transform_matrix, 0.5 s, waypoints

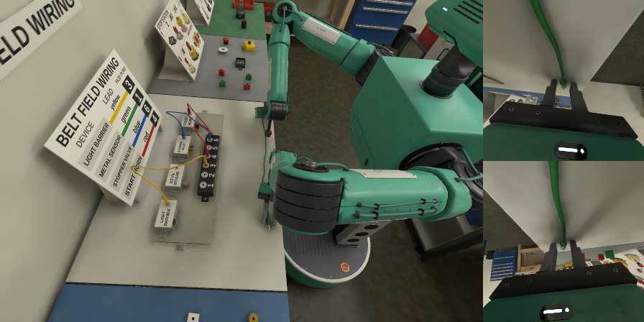R 439 -318 866, 11 -71 -69, 99 16 0, 26. L 437 216 866, 13 70 -71, -98 18 0, 26. Base. Camera 577 526 1591, -5 -61 -79, -100 -2 7
right matrix: -0.108 0.988 0.113 0.439 0.686 0.156 -0.711 -0.318 -0.720 0.001 -0.694 0.866; gripper: 0.026
left matrix: -0.126 -0.984 0.129 0.437 -0.696 0.180 0.695 0.216 -0.707 -0.002 -0.707 0.866; gripper: 0.026
base: 0.000 0.000 0.000

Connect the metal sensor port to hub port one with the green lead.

right matrix: -0.111 0.988 0.112 0.438 0.689 0.157 -0.708 -0.318 -0.717 -0.002 -0.697 0.866; gripper: 0.000
left matrix: -0.119 -0.985 0.124 0.436 -0.701 0.172 0.692 0.216 -0.703 -0.005 -0.711 0.866; gripper: 0.000
